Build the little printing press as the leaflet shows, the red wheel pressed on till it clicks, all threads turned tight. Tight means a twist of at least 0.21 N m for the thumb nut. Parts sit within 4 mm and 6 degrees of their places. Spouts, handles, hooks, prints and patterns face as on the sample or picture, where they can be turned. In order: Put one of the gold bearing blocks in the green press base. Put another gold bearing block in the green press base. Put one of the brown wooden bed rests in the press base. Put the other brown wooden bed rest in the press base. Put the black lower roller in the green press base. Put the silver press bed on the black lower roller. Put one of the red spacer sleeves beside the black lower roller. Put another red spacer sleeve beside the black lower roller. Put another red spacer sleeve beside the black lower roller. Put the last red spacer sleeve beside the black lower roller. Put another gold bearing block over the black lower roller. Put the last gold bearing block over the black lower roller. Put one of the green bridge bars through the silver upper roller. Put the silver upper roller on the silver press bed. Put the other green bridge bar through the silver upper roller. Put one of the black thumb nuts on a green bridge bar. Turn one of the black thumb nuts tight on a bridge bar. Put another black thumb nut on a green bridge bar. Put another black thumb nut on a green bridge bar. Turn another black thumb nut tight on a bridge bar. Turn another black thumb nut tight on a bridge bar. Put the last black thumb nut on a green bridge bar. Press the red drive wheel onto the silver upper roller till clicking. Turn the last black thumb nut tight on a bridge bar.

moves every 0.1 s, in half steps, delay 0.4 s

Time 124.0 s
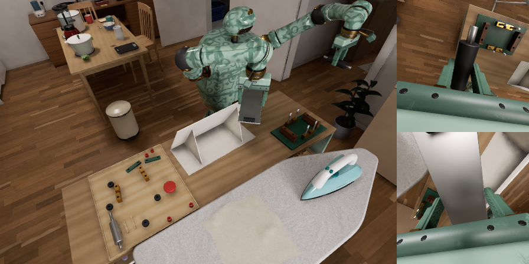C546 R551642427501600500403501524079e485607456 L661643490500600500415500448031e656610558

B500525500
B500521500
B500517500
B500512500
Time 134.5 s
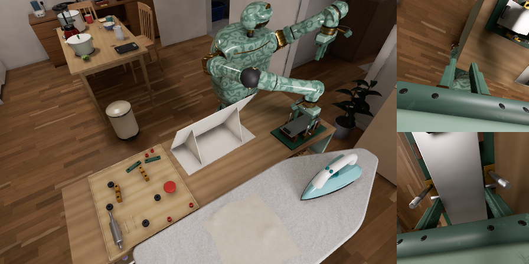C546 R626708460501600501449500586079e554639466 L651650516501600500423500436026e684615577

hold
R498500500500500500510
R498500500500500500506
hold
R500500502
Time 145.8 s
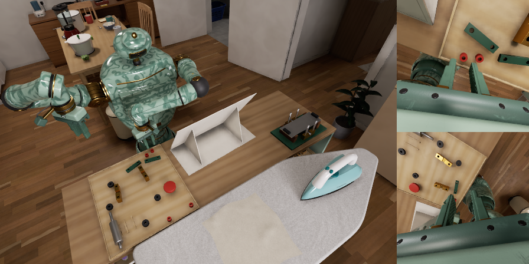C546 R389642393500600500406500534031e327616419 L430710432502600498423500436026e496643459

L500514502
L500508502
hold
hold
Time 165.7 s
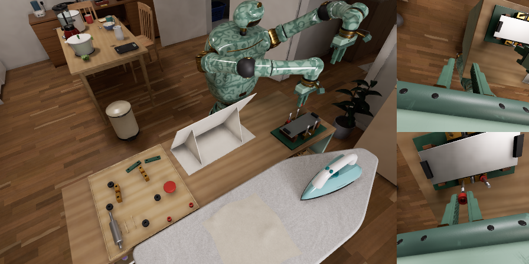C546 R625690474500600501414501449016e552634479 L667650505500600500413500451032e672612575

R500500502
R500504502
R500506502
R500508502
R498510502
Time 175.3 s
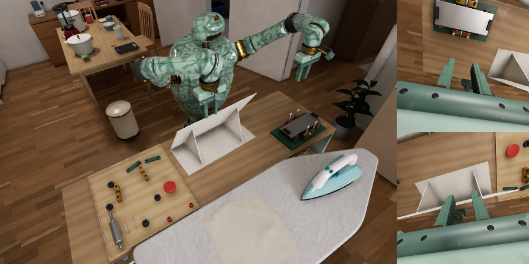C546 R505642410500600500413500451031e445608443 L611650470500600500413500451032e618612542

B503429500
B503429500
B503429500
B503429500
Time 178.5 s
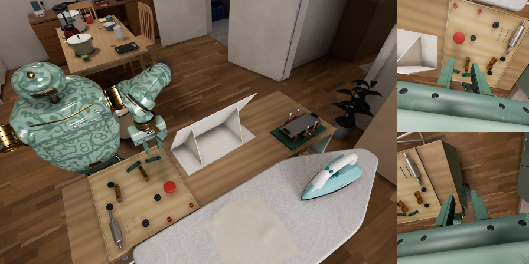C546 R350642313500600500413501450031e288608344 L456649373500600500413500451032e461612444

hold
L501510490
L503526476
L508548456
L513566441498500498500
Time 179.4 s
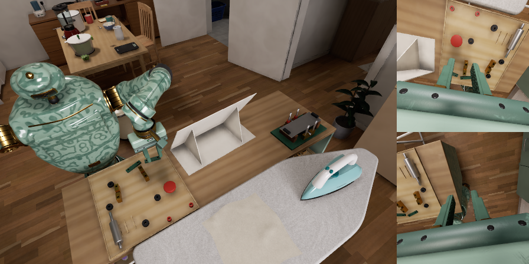C546 R350642313500600500413500450031e287608344 L456655368500600500413500451032e460615439

L514588435
L511590445
L508594464
L505590484498500498500
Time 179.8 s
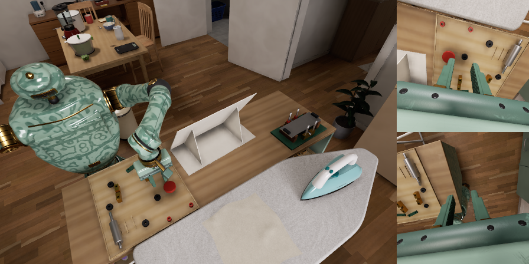C546 R350642313500600500413500450031e287608344 L459672353500600500413500451032e458624426

L502568496
L500544500
L500522500
L500510502
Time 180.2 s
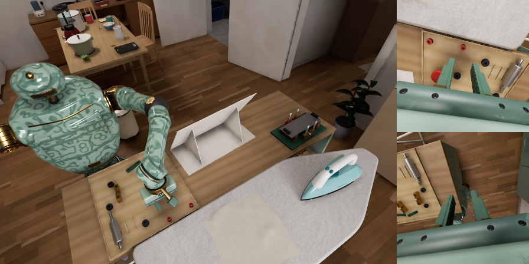C546 R350642313500600500413500450031e287608344 L461692342501600499413500450032e455636415

hold
hold
hold
L496512504500500502500
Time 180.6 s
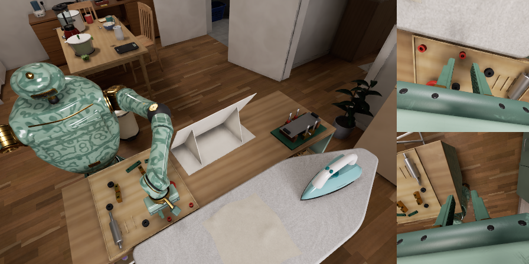C546 R350642313500600500413500450031e287608344 L462703341502600499413501450032e456642414

L492530508500500506500
L494550508
L498562504
L500554502
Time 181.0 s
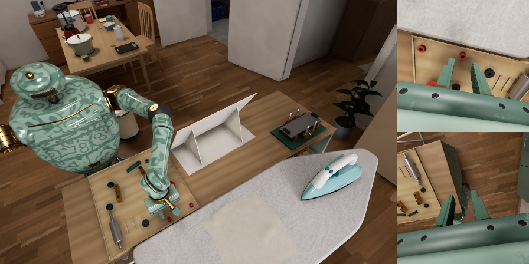C546 R350642313500600500413500450031e287608344 L462703341502600499413501450032e457642415

L500540500
L500526502
L498518502
L500508500
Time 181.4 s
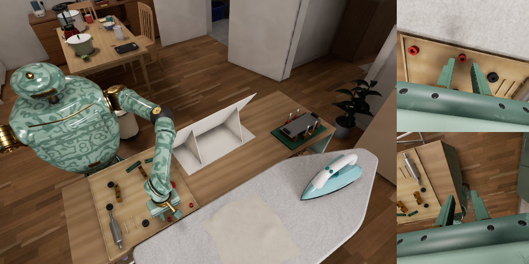C546 R350642313500600500413500450031e287608343 L461714342499600499413498450032e458649415

L500502500
hold
L500498502500500500468
hold
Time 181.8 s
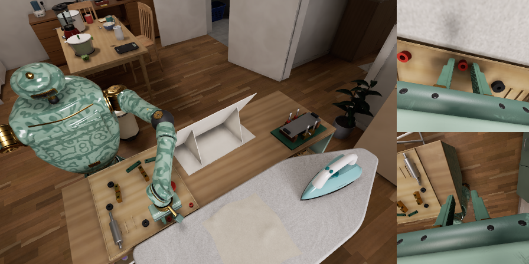C546 R350642313500600500413500450031e287608344 L461720342499600499413498450032e458651415

hold
hold
hold
hold
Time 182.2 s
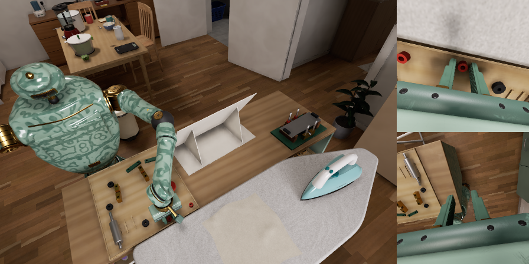C546 R350642313500600500413500450031e287608344 L461720342499600499413498450017e458651415

L498486500
L498468500
L498440502
L500418504
L500404504
L496402508
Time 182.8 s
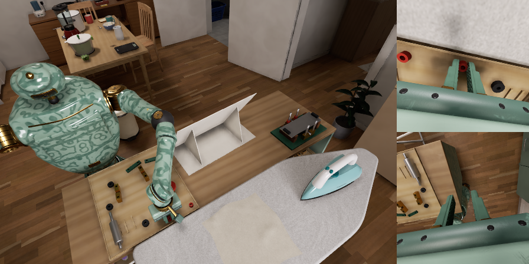C546 R350642313500600500413500450031e287608343 L461718342499600498413498450016e458651415

L489406525
L481412547502498500500
L477420561
L474424567502498500500
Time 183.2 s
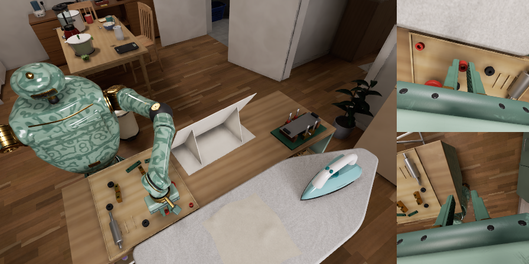C546 R350642313500600500413500450031e287608344 L461701343499600498413498450016e458642416

L472428569
L472432569504498500500
L474436565
L477444557
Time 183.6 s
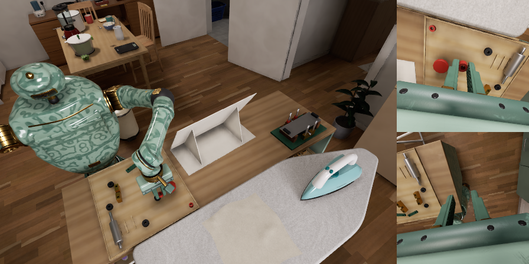C546 R350642313500600500413500450031e287608344 L457683352500600498414499449016e461631424

L484460541
L491478526
L495490512
hold
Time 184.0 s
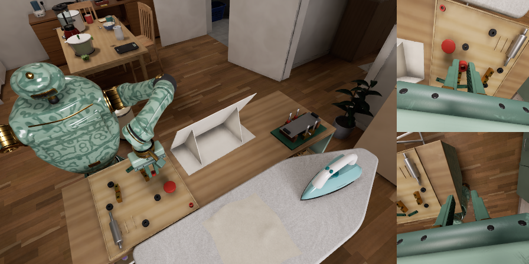C546 R350642313500600500413501450031e287608343 L452668366500600499414500448016e463623436

hold
hold
B500501500
B500505500
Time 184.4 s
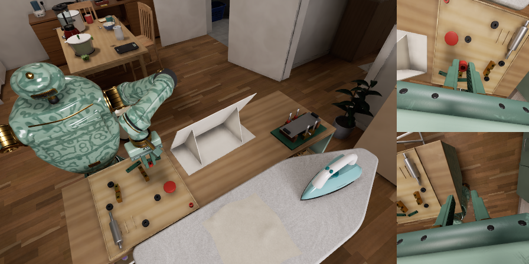C546 R350642313500600500413500450031e287608343 L450664370500600500414500448016e464620441

B500511500
B500517500
B500523500
B500529500
B500534499
B500539499
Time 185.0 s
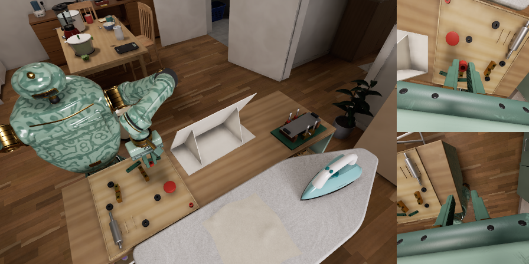C546 R351642313501600500413501450031e289608345 L451664371500600500414500448016e466620442

B500543500
B500548500
B500552500
B500556499
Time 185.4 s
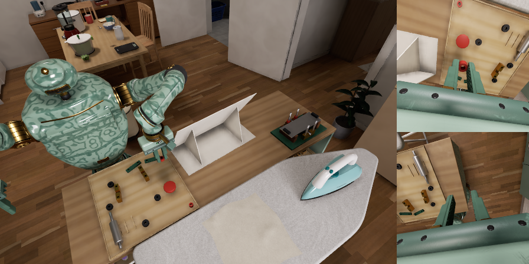C546 R362642319500600500413501450031e299608350 L461664377500600500414500448016e476620448

B500558499
B500561499
B500563500
B500564500
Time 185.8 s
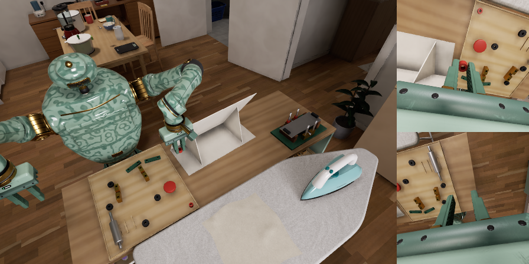C546 R379642329500600500413501450031e316608360 L479664387500600500414500448016e493620457

B500567499
B500566499
B500567500
B500566500
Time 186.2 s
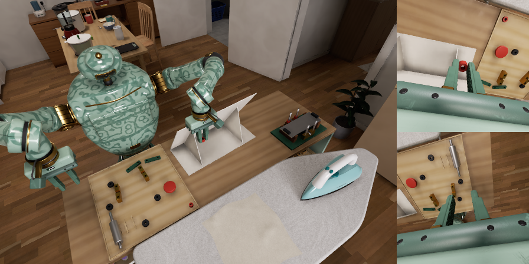C546 R401642342500600500413500451031e338608373 L501664399500600500414500448016e516620470

B500565499
B500564499
B500562500
B500559500
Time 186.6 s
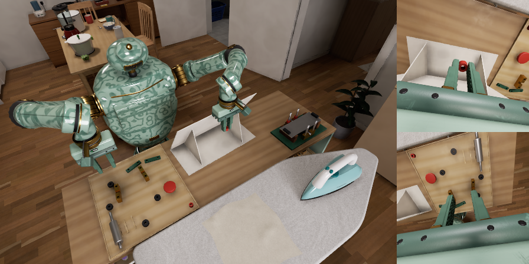C546 R426642356500600500413500451031e363608387 L526664413500600500414500449016e540620484

B500557500
B500552499
B500548499
L496498500500500498500 B500545500
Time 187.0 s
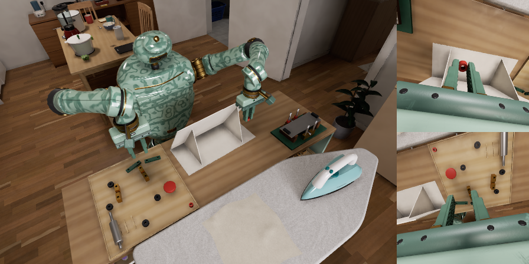C546 R449642370500600500413500451031e386608401 L550664426500600500414500449016e564620497

B500540500
B500535500
B500530500
L498498500 B500524500
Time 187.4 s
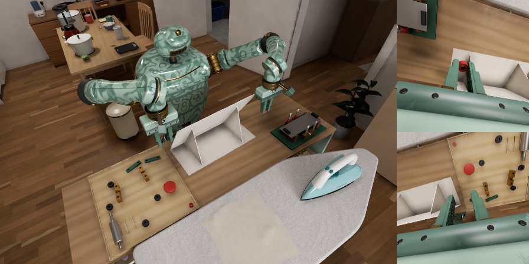C546 R469642381500600500413500451031e406608412 L569664437500600500414500449016e584620508

B500518500
B500513500
B500507499
hold
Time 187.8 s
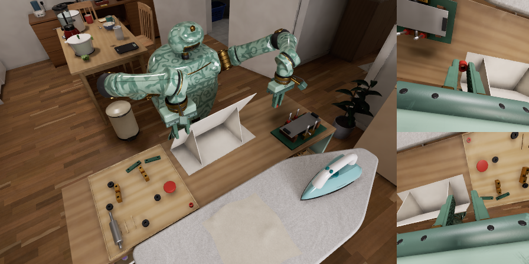C546 R483642388500600500413500451031e420608419 L583664445500600500414500449016e597620515

hold
hold
hold
hold
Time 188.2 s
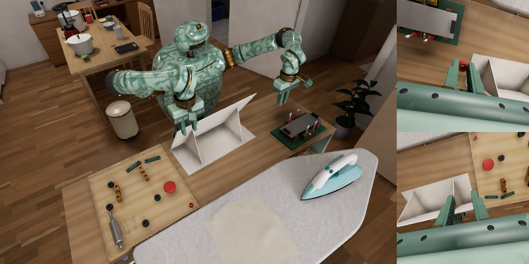C546 R488642391500600500413500451031e425608422 L588664448500600500414500449016e603620518

R498510492
R497526480
R494548460
R493566444
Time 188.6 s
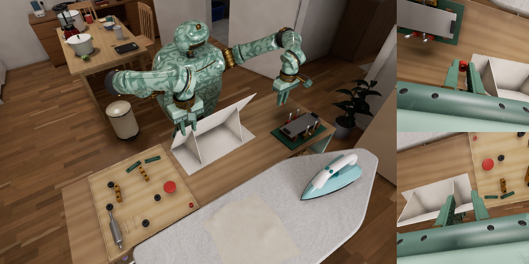C546 R487642391500600500413500451031e425608422 L588664447500600500414500449016e602620518

R493576436
R494578434500498500500
R494582434
R493582436
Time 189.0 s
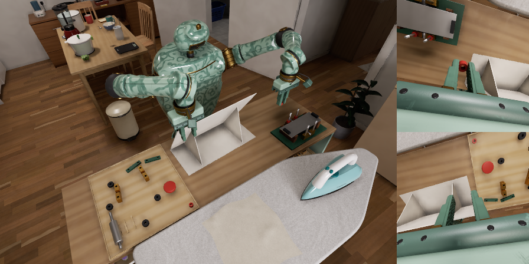C546 R487648386500600500413500451031e425611420 L588664447500600500414500449016e602620518

R493582440
R493586442500500498500
R495590450
R496594460
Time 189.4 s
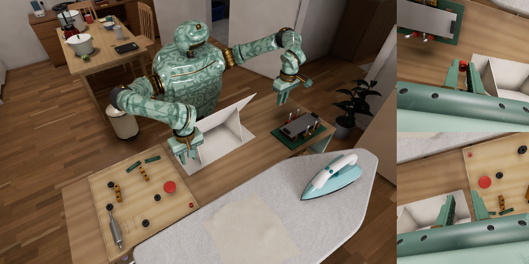C546 R486665372500600501413501451031e427621414 L588664447500600500414500449016e603620518

R499590478498498500500
R500586494
R500564500
R498542502
